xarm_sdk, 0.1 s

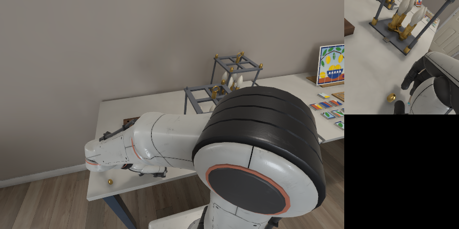R 363 130 859, 3 -5 -100, 16 -99 5, 15, tips 24 41 154, 25 93 157, 9 62 105, -14 57 94, -30 55 84. Base. Head -14 43. Camera 21 137 1496, 71 -18 -68, -25 -97 0
arm.set_servo_cartesian([363.1, 129.8, 858.6, 177.1, -1.3, 9.4])
arm.set_gripper_position(95)
arm.move_thumb(24.2, 40.9, 154.4)
arm.move_index(24.7, 92.9, 156.6)
arm.move_middle(9.0, 61.9, 105.0)
arm.move_ring(-13.8, 56.8, 93.5)
arm.move_little(-30.4, 55.2, 84.3)
base.move(0.0, 0.0, 0.0)
head.move(-14.3, 43.0)

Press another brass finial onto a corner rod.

arm.set_servo_cartesian([365.3, 128.6, 855.4, 177.0, -1.3, 9.6])
arm.set_gripper_position(94)
arm.move_thumb(24.1, 40.8, 154.4)
arm.move_index(24.4, 93.4, 156.6)
arm.move_middle(9.0, 62.0, 104.7)
arm.move_ring(-13.8, 56.4, 93.1)
arm.move_little(-30.2, 54.6, 83.8)
base.move(0.0, -0.1, 0.0)
